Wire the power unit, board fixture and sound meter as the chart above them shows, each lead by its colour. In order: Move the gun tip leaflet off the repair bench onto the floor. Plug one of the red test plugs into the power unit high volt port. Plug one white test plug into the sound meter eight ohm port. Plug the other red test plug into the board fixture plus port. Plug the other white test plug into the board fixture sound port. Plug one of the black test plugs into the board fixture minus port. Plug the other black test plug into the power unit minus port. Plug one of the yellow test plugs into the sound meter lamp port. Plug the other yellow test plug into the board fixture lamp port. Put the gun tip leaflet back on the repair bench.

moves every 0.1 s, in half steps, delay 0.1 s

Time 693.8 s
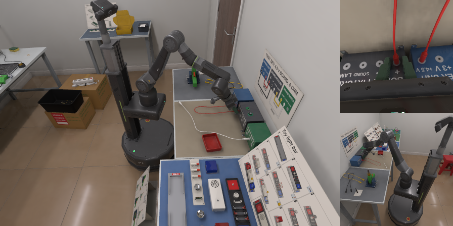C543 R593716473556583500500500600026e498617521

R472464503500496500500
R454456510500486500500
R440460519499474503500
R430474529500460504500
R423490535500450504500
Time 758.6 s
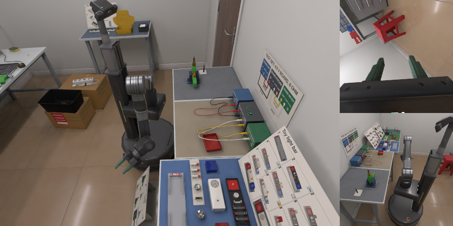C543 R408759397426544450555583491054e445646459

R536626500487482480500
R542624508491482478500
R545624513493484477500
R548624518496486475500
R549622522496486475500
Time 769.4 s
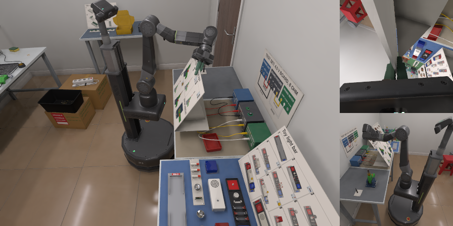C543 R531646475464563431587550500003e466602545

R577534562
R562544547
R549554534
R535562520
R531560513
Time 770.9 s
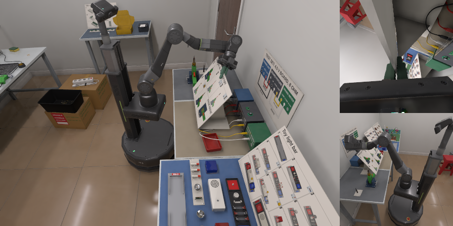C543 R566665490461561431585553498003e500616547

hold
hold
hold
hold
hold
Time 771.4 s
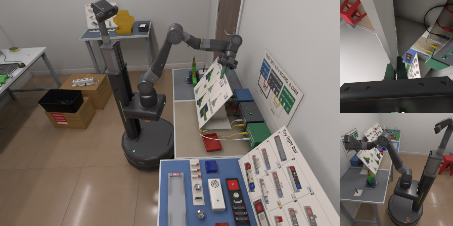C543 R566665490462561431586552499003e500616547

hold
R498498501500500500500
hold
hold
hold
R498498501500500500500
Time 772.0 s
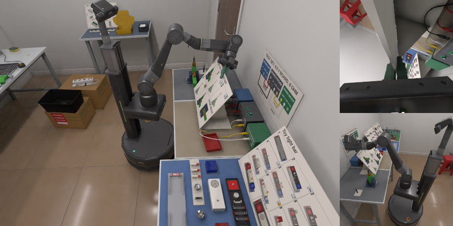C543 R566665490462561431585552499003e500616547

hold
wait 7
R498498501500500500540
R498498501500500500540
R498500501500500500540
R497500499500500500540
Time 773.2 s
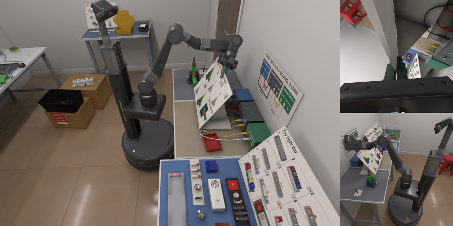C543 R566664490461561430585552498011e500616547

R497498499500500500539
hold
hold
hold
R504490498503498496500
R512474496502498495500
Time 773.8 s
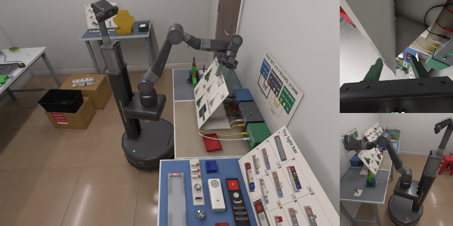C543 R567664490462561431586552499061e500616547

R514452497501498493500
R513432498503496492500
R493416499507490487503
R467414501512484480500
R452420502515480477505
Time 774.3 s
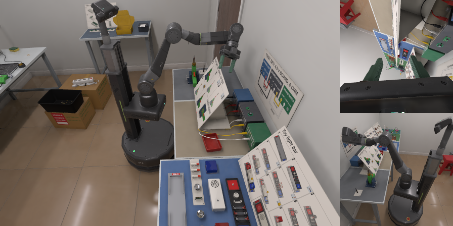C543 R568648490471567432589544506061e497614546

R454434503516482478500
R467452501511486483500
R479466502508490489500
R487480502506494495500
R494490501
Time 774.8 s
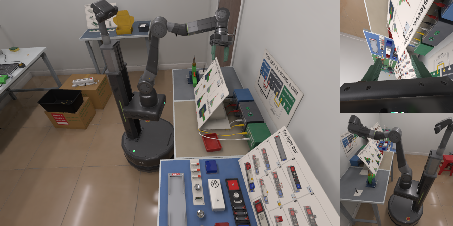C543 R559634490492578438593528523066e476604547

hold
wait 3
R496500500
hold
hold
hold
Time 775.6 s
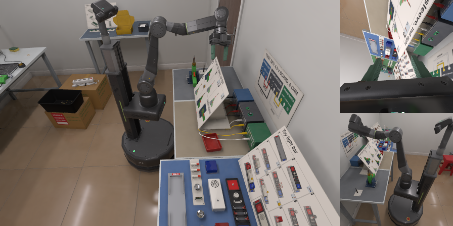C543 R559634490492578438593528523066e476604547

hold
hold
hold
hold
hold
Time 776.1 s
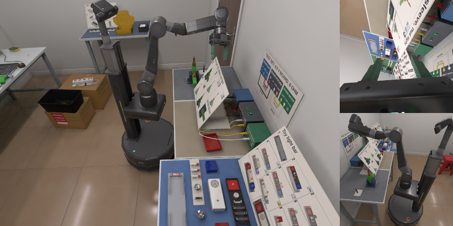C543 R559634490492578438593528523066e476604547

hold
hold
hold
hold
hold
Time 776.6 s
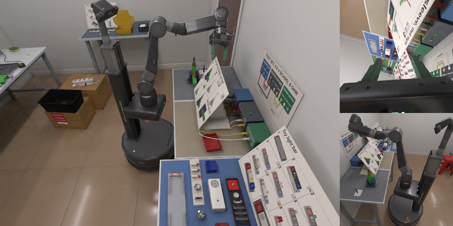C543 R559634490492578438593528523066e476604547

done
